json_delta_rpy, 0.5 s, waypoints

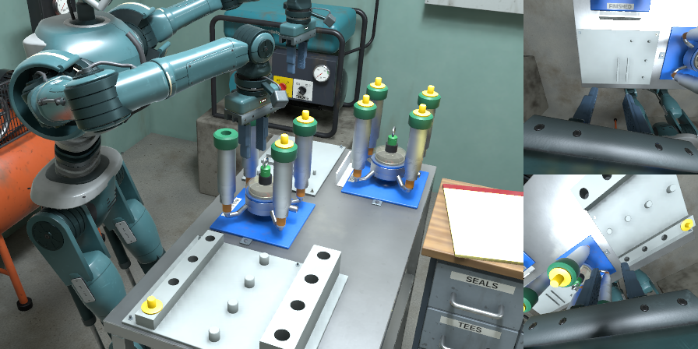R 458 -215 266, 1 1 -100, -53 -85 -1, 34. L 479 271 272, 1 -1 -100, -40 -92 1, 42. Base. Camera 650 -1209 783, -15 86 -49, 98 18 2

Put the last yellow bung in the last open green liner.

{"right": {"position": {"x": -88.2, "y": -139.3, "z": -100.6}, "rotation": {"roll": -0.5, "pitch": 0.5, "yaw": -0.5}}, "left": {"position": {"x": 0.0, "y": 0.1, "z": 0.2}}}
